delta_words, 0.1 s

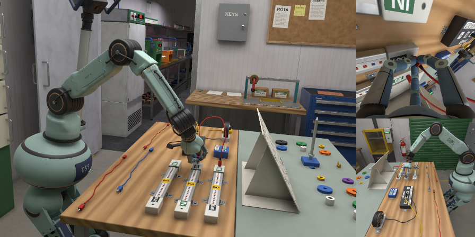R 108 506 1300, 30 79 53, 43 -61 67, 5, tips 0 -7 144, 11 5 145, -12 5 145. Base. Camera 561, 1 25 97, 100 -5 0

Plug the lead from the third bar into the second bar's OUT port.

R down 12 away 1 tipaway 0 open 4t500508496i470490478m530490478
